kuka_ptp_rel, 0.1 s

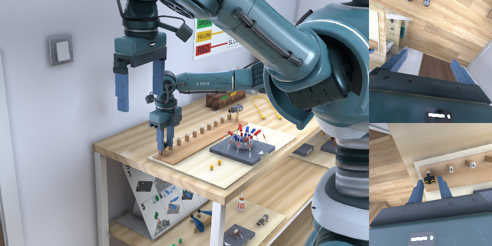R joints 55 16 -57 57 -128 87 39, 566 -156 56, 0 1 -100, -13 -99 -1, 36. L joints -29 126 41 119 121 -81 47, 371 265 372, 0 0 -100, 0 100 0, 110. Torso joints 481. Base. Camera -93 944 647, 44 -82 -37, -87 -49 3

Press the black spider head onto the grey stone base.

R: PTP_REL {A1 0.05, A2 -0.06, A3 0.00, A4 -0.20, A5 0.03, A6 -0.05, A7 -0.13}
